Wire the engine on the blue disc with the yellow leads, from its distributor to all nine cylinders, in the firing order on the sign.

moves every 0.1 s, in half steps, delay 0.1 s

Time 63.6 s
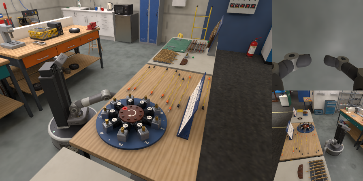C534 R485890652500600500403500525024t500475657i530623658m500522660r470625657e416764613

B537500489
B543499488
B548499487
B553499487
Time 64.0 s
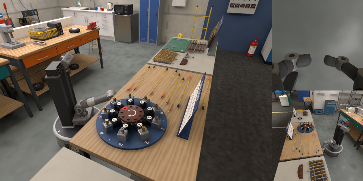C534 R504890647500600500404500529024t500475657i530623658m500522660r470625657e435764611

B558499486
B562499484
B565499483
B567499482
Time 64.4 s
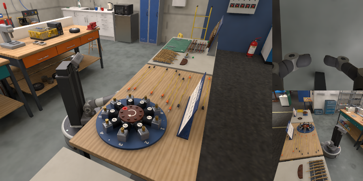C534 R532890640500600500406500533024t500475657i530623658m500522660r470625657e462764607

B569499482
B570499481
B571499481
B571499481
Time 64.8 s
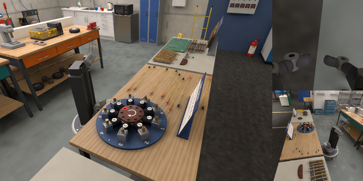C534 R564891629500600500408500538024t500475658i530623658m500522660r470625657e493764600

B570499481
B568498481
B566499482
B563499485
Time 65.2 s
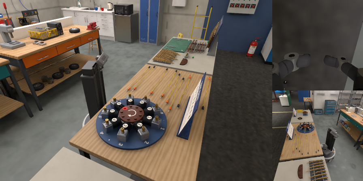C534 R596891616500600500410500544024t500475658i530623658m500522660r470625657e522764592

B559499485
B554499485
B550499488
B545499489
